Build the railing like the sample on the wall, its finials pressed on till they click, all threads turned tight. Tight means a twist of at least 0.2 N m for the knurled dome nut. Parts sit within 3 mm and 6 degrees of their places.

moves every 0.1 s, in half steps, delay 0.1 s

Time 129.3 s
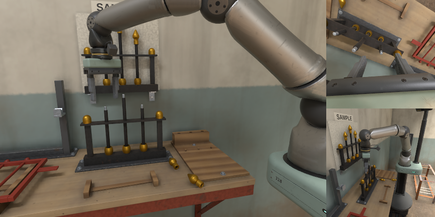C511 R452520405497600505422501437068e536458362

R572500550517534512500
R577524552517534514500
R575538553516534515500e549464468
R576544555513532514500
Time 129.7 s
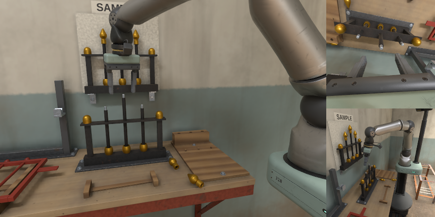C511 R468521416490598518409498459068e549447355

R575546551512526512500
R574544550509520509500
R572546546504512505500
R575550547
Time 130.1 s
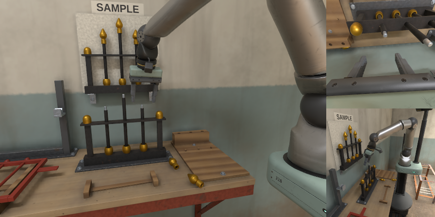C511 R484531427486595528403493476068e556443355

R575550547
R575550547
R572550546
R575552547
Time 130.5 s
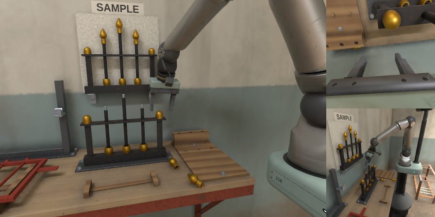C511 R501543437486595528403493477068e559441362

R573554548
R570556547
R562558544
R550560541
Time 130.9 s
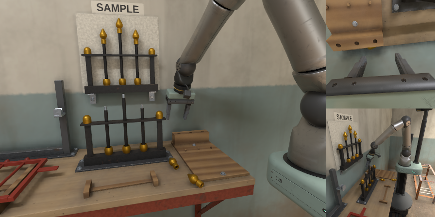C511 R517555448486595528403493477068e559441373

R528556531
R508546518
R500526509
hold
